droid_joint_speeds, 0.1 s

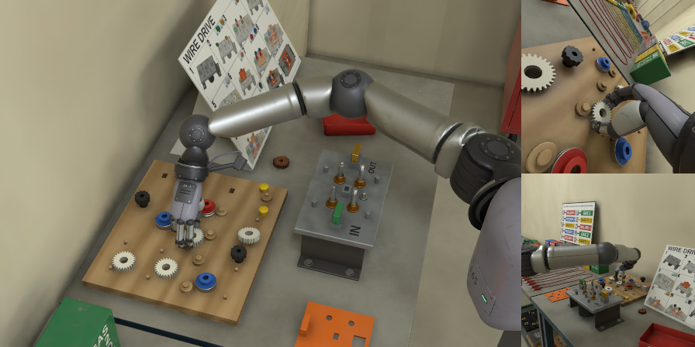R joints 96 58 68 64 -43 -62 -75, 556 -303 31, 0 0 -100, 42 91 0, 32, tips 13 17 104, 20 62 105, 5 61 105, -8 34 52. Torso joints 694. Base. Camera 575 604 1075, -12 -71 -70, -99 16 1

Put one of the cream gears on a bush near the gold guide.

[0.06, 0.04, -0.01, 0.06, -0.03, -0.02, 0.04, 0.79, 0.000, 0.000, 0.000, 0.000, 0.000, 0.000, 0.000, 0.000, 0.000, 0.000, 0.000, 0.000, 0.000, 0.000, 0.000, 0.00]
